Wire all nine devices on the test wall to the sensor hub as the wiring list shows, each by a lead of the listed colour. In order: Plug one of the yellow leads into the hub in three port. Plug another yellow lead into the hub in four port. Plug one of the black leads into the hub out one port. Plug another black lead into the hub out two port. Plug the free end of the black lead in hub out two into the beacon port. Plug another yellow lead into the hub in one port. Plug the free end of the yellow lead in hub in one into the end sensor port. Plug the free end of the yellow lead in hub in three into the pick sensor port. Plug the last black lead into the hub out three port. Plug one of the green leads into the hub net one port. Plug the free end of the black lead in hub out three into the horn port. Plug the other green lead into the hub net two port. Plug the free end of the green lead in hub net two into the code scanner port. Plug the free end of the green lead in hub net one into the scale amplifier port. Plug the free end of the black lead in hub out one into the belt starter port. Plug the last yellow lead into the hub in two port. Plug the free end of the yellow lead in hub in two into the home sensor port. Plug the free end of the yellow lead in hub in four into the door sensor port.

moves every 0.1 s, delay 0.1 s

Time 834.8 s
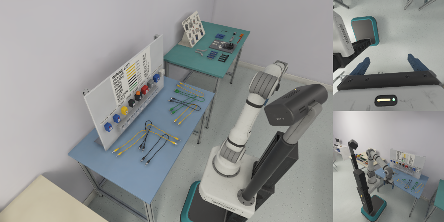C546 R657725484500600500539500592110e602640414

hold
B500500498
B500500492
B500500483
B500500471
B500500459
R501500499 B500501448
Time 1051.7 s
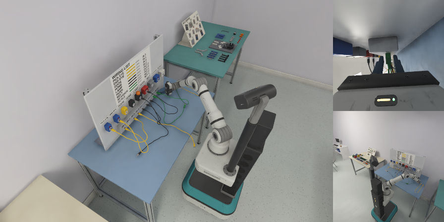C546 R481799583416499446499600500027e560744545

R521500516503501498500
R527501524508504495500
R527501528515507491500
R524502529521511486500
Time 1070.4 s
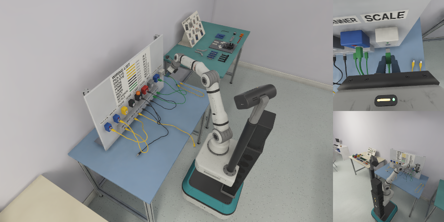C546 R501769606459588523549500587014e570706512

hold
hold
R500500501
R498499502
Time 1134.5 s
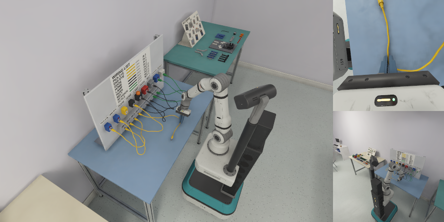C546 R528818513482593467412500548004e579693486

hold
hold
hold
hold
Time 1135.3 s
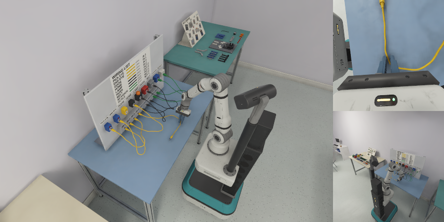C546 R528818513482593467413500549015e579693486

hold
hold
R500498500
R500491499
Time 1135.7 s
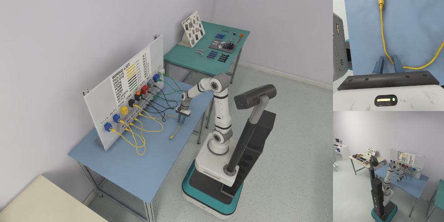C546 R528818513482593467413500549028e579693486

R499482497
R494473488500499500500
R488468477499499501500
R480472464498498501500
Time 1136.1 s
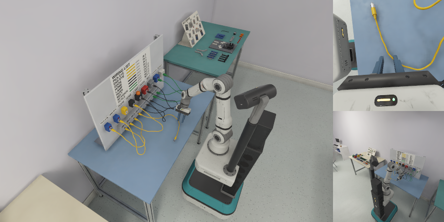C546 R526810510482593467413500548028e582692481

R476480454497497502500
R473488449496497502500
R473492448495497503500
R474498451495497503500
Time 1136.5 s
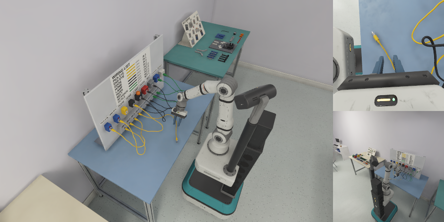C546 R515802489481591462411500545028e587690472

R476505456496497502500
R483512469497499501500
R490516483
R496513494499500501500
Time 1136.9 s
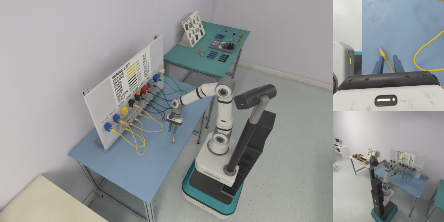C546 R508805477480589459410500543028e584690471

hold
R500501500
R500500500
hold
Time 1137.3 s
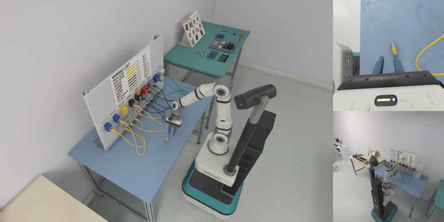C546 R508807476480589458410500543028e581691472

hold
hold
hold
hold
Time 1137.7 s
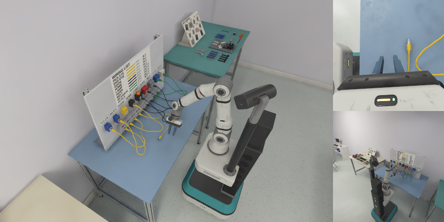C546 R508808476480589458410500543028e581691472

hold
hold
hold
hold
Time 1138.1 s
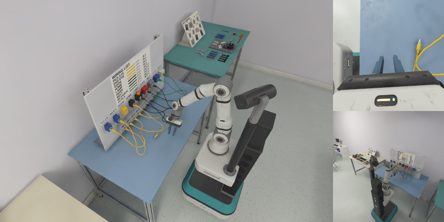C546 R508808476480589458410500543028e581691472

hold
hold
hold
hold
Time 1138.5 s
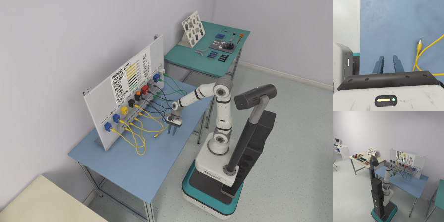C546 R508808476480589458410500543028e581691472

hold
hold
hold
hold
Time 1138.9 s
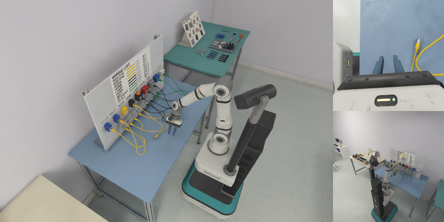C546 R508808476480589458410500543028e581691472

hold
hold
hold
hold
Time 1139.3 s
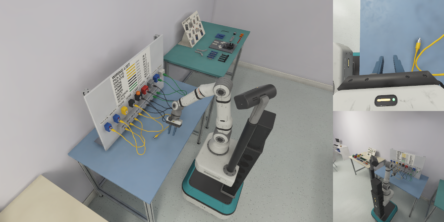C546 R508808476480589458410500543028e581691472

hold
hold
hold
hold
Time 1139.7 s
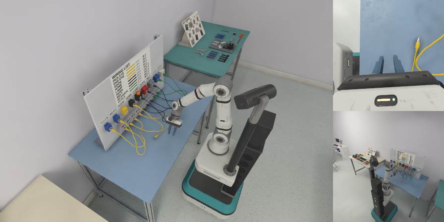C546 R508808476480589458410500543028e581691472

hold
hold
hold
hold
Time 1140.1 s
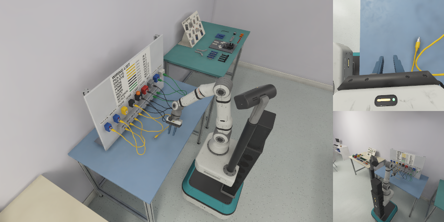C546 R508808476480589458410500543028e581691472

hold
hold
hold
hold
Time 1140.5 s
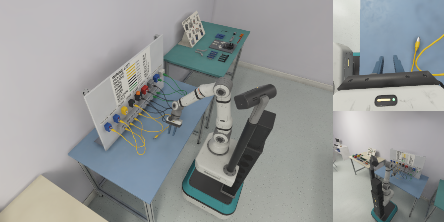C546 R508808476480589458410500543028e581691472

hold
hold
hold
hold
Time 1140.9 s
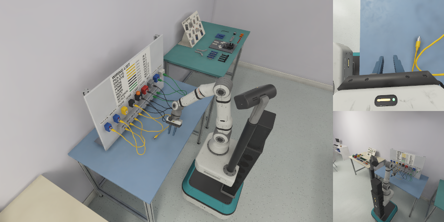C546 R508808476480589458410500543028e581691472

R492502496499504500500
R482505492499508500500
R475507490500512500500
R474507490500514500500
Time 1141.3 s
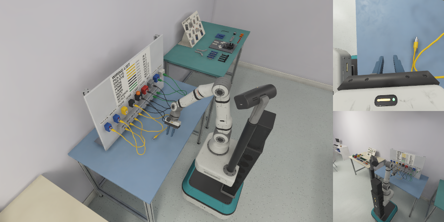C546 R503809474477588459413500549028e579691472

R473506490500513500500
R472506491499511500500
R472506496500507500500
R474505503
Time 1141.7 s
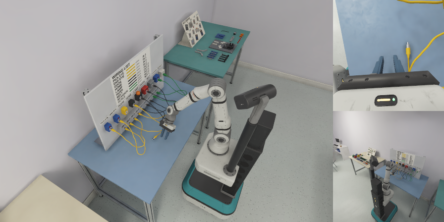C546 R491812470471588464423501563028e571693472

R474503510500501501500
R476502515
R479501516
R483500514
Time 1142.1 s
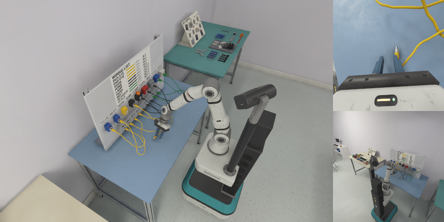C546 R482813474470588464423500564028e564695474

R490500510
R496500504
R499500501
hold
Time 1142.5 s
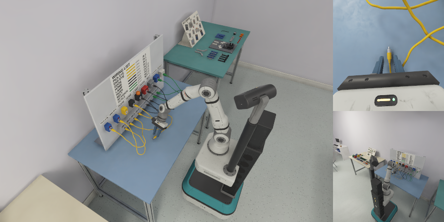C546 R479813477470588464423500564028e561697476

hold
hold
R496504496500501500500
R492509494500502499500
R492512495
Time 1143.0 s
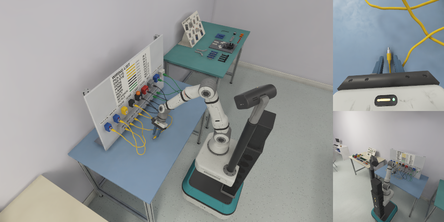C546 R478814476469588464424500565028e560697476

R497511498500501500500
R500507500
hold
hold
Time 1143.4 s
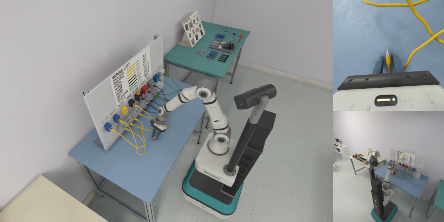C546 R476818476469588464425500566028e556699477

R500500500
hold
hold
R500500500500500500473
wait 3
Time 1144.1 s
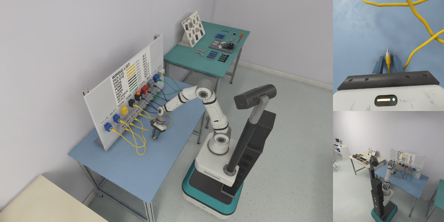C546 R476818476469588464425500566028e556699477

hold
hold
R505498497
R514495492
